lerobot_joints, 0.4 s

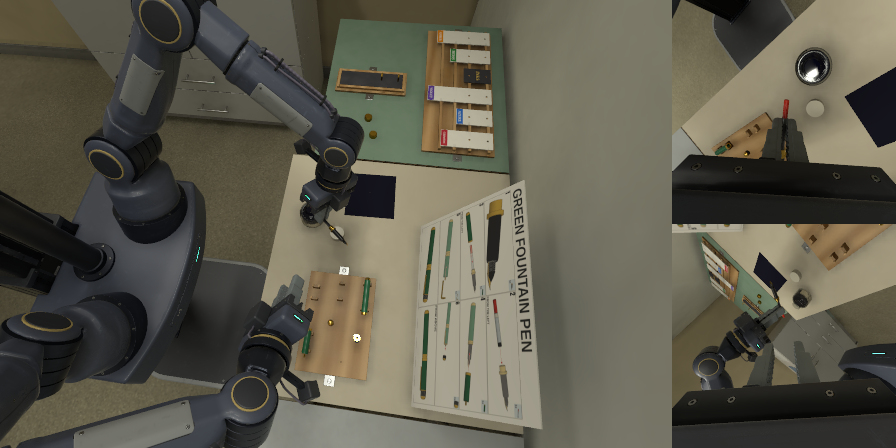R joints 15 26 24 102 31 54 -151, 452 -39 274, 0 82 -57, -65 -43 -62, 24. L joints -5 37 -3 92 -7 64 -33, 464 162 144, -20 -19 -96, 63 72 -28, 5. Torso joints 528. Base. Camera 575 -185 895, -9 40 -91, 99 14 -4
{"right_j1.pos": 15.2, "right_j2.pos": 26.0, "right_j3.pos": 24.1, "right_j4.pos": 101.9, "right_j5.pos": 30.9, "right_j6.pos": 54.1, "right_j7.pos": -151.5, "right_grip.pos": 22, "left_j1.pos": -4.9, "left_j2.pos": 36.8, "left_j3.pos": -2.5, "left_j4.pos": 91.6, "left_j5.pos": -7.3, "left_j6.pos": 63.7, "left_j7.pos": -32.7, "left_grip.pos": 5, "t1.pos": 527.6, "forward.pos": 0.0, "left.pos": 0.0, "turn_left.pos": 0.0}

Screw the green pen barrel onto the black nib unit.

{"right_j1.pos": 15.2, "right_j2.pos": 26.0, "right_j3.pos": 24.1, "right_j4.pos": 101.9, "right_j5.pos": 30.8, "right_j6.pos": 54.1, "right_j7.pos": -151.5, "right_grip.pos": 22, "left_j1.pos": 3.7, "left_j2.pos": 30.9, "left_j3.pos": 11.3, "left_j4.pos": 98.2, "left_j5.pos": -0.4, "left_j6.pos": 55.7, "left_j7.pos": -61.8, "left_grip.pos": 0, "t1.pos": 527.6, "forward.pos": 0.0, "left.pos": -0.2, "turn_left.pos": 0.0}
